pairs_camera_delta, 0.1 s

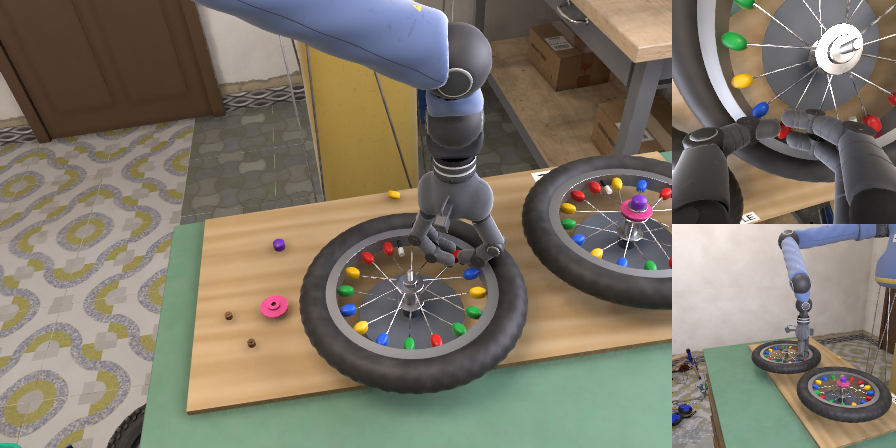R 193 56 961, 14 74 65, -89 -20 41, 4, tips 0 -16 159, 15 6 158, -15 15 161. Camera 789, -11 -73 -67

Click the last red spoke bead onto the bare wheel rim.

position x=+0 y=+0 z=+1 rotation rx=+0.0 ry=-0.1 rz=+0.0 grip=+2 thumb thumb_x=+0 thumb_y=-2 thumb_z=+0 index index_x=+0 index_y=+2 index_z=+0 middle middle_x=+0 middle_y=+2 middle_z=+0
